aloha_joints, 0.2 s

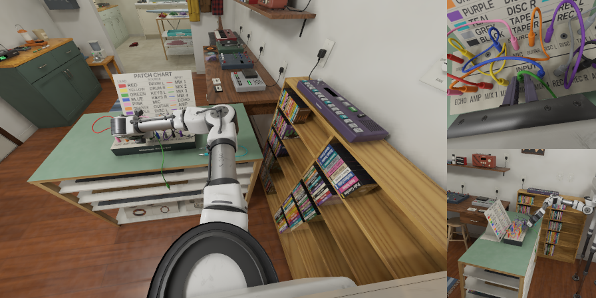R joints 13 95 -100 94 55 -76 88, 833 295 842, 63 0 -78, 1 -100 0, 13. Torso joints 568. Base. Camera 247 -10 1357, 66 -8 -75, -12 -99 0
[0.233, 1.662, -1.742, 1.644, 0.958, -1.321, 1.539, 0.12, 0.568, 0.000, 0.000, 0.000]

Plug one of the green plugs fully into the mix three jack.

[0.235, 1.663, -1.739, 1.649, 0.958, -1.324, 1.540, 0.25, 0.567, 0.000, 0.000, 0.000]
